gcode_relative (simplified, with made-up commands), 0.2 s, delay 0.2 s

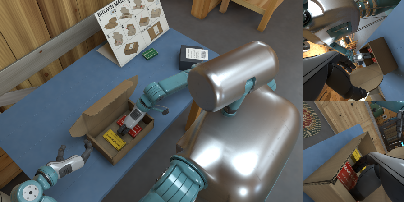R 425 64 839, 31 -1 -95, 4 100 0, 72, tips 15 3 124, 21 90 125, 4 89 125. L 442 311 1013, 68 -60 -42, 66 75 0, 62, tips 15 -8 125, 21 -85 125, 4 -85 125. Base. Camera 25 437 1823, 35 -45 -82, -77 -64 3

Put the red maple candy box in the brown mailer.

T1 G91 G1 X-4.1 Y0.3 Z25.4 A-0.2 B-0.4 C0.0 S72.7
T1 M100 (index) -0.4 -2.9 0.0
T2 G91 G1 X0.0 Y0.0 Z0.0 A0.0 B0.0 C0.0 S62.0
